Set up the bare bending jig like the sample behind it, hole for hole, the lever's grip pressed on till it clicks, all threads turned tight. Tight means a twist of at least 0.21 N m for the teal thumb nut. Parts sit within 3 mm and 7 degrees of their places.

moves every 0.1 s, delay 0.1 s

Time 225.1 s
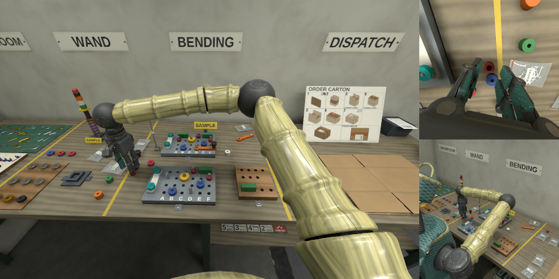C537 R419619366500600501409499541037e538546366 E491537

R500509500
R499517501499500500500
R499522501
R500520500e497511502
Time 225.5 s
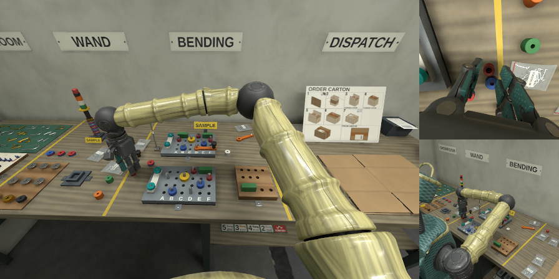C537 R418624367500600500409500541037e538548366 E491537

R500513499e499510502
R500506499
R500506500500500499463
hold
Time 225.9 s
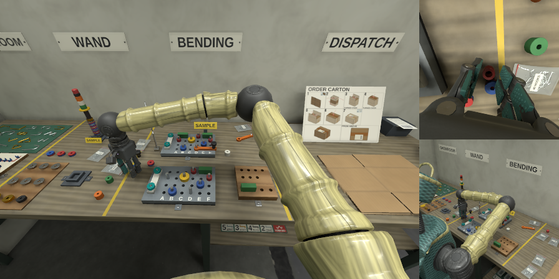C537 R418628367499600501409499541037e537550367 E491537

hold
R501506499
hold
hold
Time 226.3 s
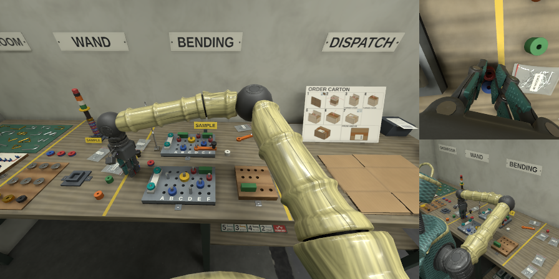C537 R418628367500600501409499541020e537550367 E491537

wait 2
R501500499
R501494499
R500490500499500500500
R500489500
